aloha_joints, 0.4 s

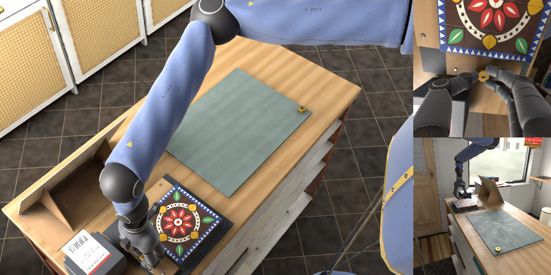R joints 82 0 -108 82 -71 -6 11, 697 199 50, 0 0 -100, -95 31 0, 12, tips 0 -18 175, 15 16 177, -15 16 177. Torso joints 874. Base. Camera 396 609 1189, 18 -58 -79, -95 -31 1
[1.434, 0.001, -1.883, 1.439, -1.241, -0.099, 0.186, 0.08, 0.000, -0.018, 0.175, 0.015, 0.016, 0.177, -0.015, 0.016, 0.177, 0.874, 0.000, 0.000, 0.000]

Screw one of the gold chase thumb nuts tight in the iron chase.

[1.409, 0.011, -1.854, 1.439, -1.261, -0.126, 0.719, 0.00, 0.000, 0.007, 0.163, 0.015, -0.002, 0.169, -0.015, -0.004, 0.167, 0.877, 0.000, 0.000, 0.000]
